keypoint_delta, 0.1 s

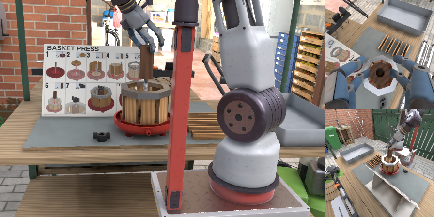R -36 149 1162, 46 80 39, 64 1 -77, 61, tips 18 -39 146, 18 39 146, -18 29 146, -18 -29 146. Base. Camera 472, 2 31 95, 100 -5 0

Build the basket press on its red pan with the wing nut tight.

R500527500500500500500500500t500500500i500500500m500481495r500518495 B500500500
